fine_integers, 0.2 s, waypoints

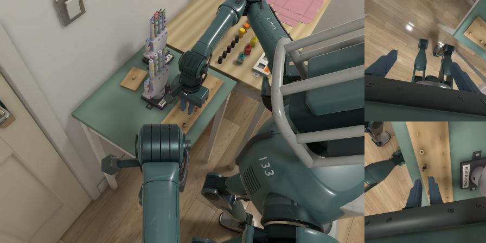R 335 -199 117, 0 -1 -100, 95 -31 0, 15. L 316 156 310, 0 0 -100, 0 -100 0, 110. Base. Camera 259 336 877, 9 -53 -84, -97 -25 5
33526,-19937,11715,25346,18475,-30,1500,31641,15578,31049,31401,17,3,11000,0,0,0

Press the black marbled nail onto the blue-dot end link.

33126,-19482,8052,25357,18499,20,1500,31635,15566,31032,31402,10,0,11000,23,-3,2
